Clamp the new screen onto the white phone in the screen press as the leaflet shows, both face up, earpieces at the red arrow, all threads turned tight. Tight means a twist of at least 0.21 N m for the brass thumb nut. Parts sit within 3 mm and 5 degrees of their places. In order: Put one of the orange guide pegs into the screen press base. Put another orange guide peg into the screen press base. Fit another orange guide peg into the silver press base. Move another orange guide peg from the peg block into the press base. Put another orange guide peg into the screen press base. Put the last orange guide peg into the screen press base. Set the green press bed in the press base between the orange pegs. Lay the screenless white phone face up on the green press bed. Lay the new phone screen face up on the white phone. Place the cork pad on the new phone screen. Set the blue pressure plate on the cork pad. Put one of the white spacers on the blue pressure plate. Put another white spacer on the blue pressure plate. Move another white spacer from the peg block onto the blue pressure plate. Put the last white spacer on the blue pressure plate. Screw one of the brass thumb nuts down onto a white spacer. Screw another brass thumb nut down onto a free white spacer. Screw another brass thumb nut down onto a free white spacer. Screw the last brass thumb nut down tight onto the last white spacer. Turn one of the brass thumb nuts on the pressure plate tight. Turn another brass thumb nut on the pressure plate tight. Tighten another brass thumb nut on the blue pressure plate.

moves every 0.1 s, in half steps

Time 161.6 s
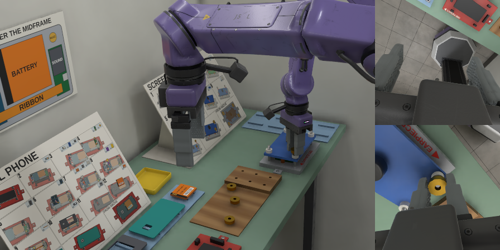C525 R566683578500600500533500406025e587547578 L490604444500600500523500597094e559545395

R500502500500600500500
R500502500500554500511
R500502500500484500500e491502485
R500502500500424500500
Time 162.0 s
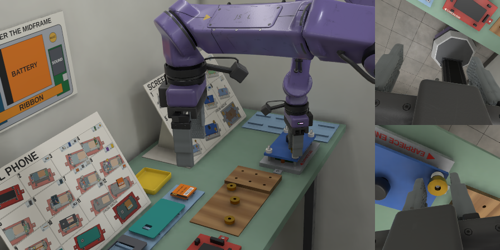C525 R566684578500600500510500401036e584546573 L490604444500600500523500597094e559545395

R500500500500384500500
R500500500500364500500
R501500498500358500500
R500500500502356501500
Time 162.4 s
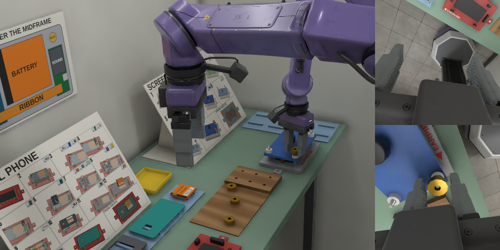C525 R566684577500600500573500431036e584547574 L490603444500600500523500597094e559546395

R500500500502356501500
R500500500503356500500
R500500500501356498500
R500500500501356498500e526508545
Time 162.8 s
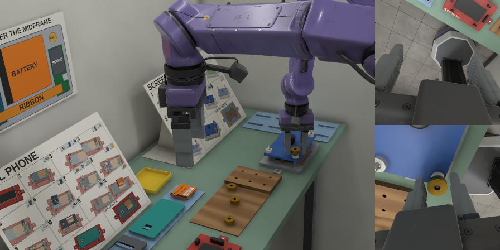C525 R566684577500600500600500503036e586547577 L490604444500600500523500597094e559545395

R499500502500356500500
R499500502500356500500
R500500503500356500500e544520564
R500500500500356500500e545524566
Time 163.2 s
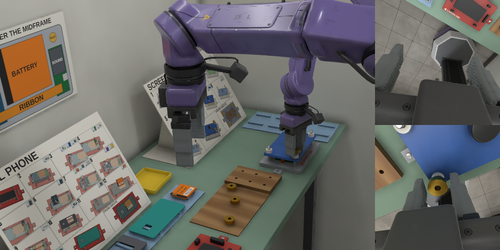C525 R566684578500600500568500573036e592549586 L490604444500600500523500597094e559545395

R500500500500356500500e548528565
R500500500503356500500e546530561
R499500502502356501500
R499500502502356501500
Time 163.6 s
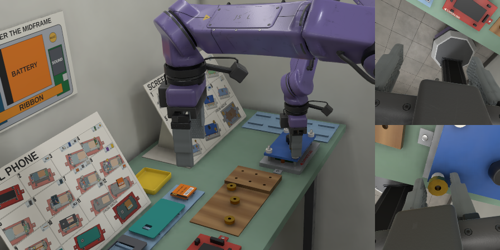C525 R566684577500600500497500600036e599554596 L490604444500600500523500597094e559546395

R500500500500356500500e537532544
R500500500501356498500
R500500500501356498500e533532536
R500500500501356498500
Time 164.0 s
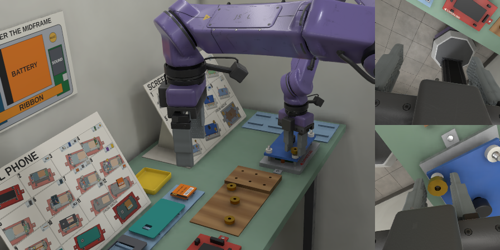C525 R566684578500600500427500569036e605558602 L490604444500600500523500597094e559545395

R502500501500356500500e531528529
R500500500500356500500e528528526
R500500500500356500500
R500500500500354500500e524530524
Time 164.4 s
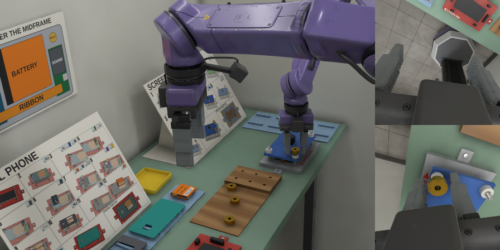C525 R566684578500600500400500498036e609563607 L490603444500600500523500597094e559546395

R500500500500354500500
R500500500500362500500e521524519
R500500500502398501500
hold
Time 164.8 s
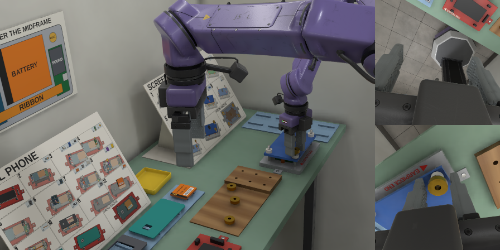C525 R566684578500600500424500435036e613566610 L490604444500600500523500597094e559545395

hold
R500500500500492500500
hold
hold
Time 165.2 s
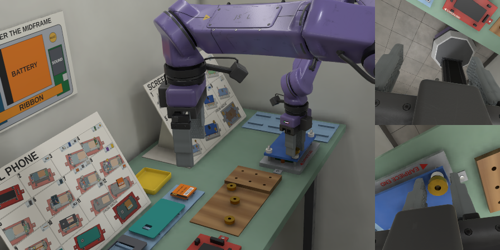C525 R566684578500600500428500430036e613567610 L490604444500600500523500597094e559545395

hold
R501500498500544500464e495494496
R501500498500588500500
R501500498500624500500e484480485
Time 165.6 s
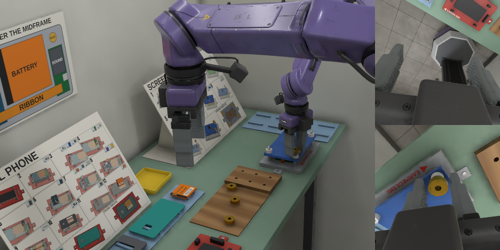C525 R566684578500600500413500451036e612566609 L490604444500600500523500597094e559545395

R500500500500638500500
R500500500500642500500e479478481
R500500500500644500500
R500500500499644502500e476476479
